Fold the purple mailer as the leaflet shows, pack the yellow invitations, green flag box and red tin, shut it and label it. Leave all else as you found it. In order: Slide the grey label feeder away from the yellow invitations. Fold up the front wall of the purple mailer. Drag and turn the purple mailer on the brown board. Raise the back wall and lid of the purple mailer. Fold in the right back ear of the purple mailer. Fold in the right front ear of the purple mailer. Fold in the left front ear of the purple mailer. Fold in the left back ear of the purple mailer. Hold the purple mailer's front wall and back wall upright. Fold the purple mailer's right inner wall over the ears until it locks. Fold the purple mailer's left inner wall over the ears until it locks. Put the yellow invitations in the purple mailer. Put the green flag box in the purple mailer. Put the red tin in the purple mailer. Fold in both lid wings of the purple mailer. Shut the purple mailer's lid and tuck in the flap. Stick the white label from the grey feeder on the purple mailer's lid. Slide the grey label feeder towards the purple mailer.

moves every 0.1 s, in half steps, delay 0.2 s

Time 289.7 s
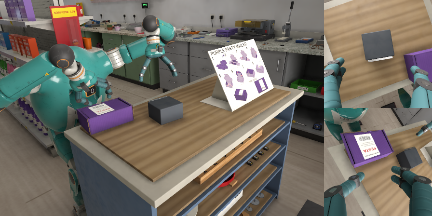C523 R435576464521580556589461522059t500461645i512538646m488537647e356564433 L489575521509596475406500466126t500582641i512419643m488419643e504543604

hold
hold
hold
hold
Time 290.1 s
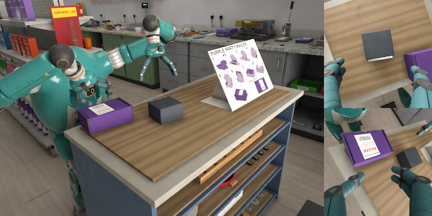C523 R435576463521580556590461522059t500461645i512538646m488537647e356564433 L489575521509597476406500466126t500582641i512419643m488419643e504543604

hold
hold
hold
hold
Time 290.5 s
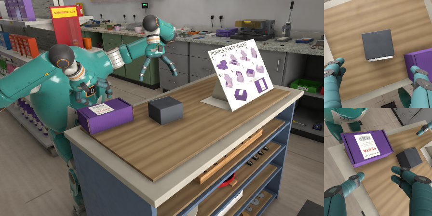C523 R435576463521580556589461522059t500461645i512538646m488537647e356564433 L489576521509597476406500466126t500582641i512419643m488419643e504543604

hold
hold
hold
hold
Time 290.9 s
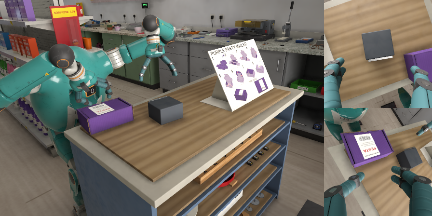C523 R435576463521580556589461522059t500461645i512538646m488537647e356564433 L489576521509597476406500466126t500582641i512419643m488419643e504543604

done
